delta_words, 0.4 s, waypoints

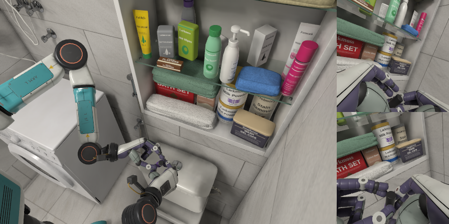R -74 729 344, -28 58 77, 94 0 33, 19, tips 15 30 121, 24 64 123, 6 63 122, -8 29 64, -17 31 56. L -82 687 340, 77 45 -45, -59 22 -78, 25, tips 15 -27 122, 24 -67 123, 6 -67 123, -9 -32 78, -18 -32 70. Camera 1755, -5 78 62, 100 6 0

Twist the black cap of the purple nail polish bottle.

R away 1 tipaway 0 close 14t503518493i497486496m500496499r500499499l501501501 L right 6 down 4 near 2 open 1t500500500i500500500m500500500r500501499l500500501
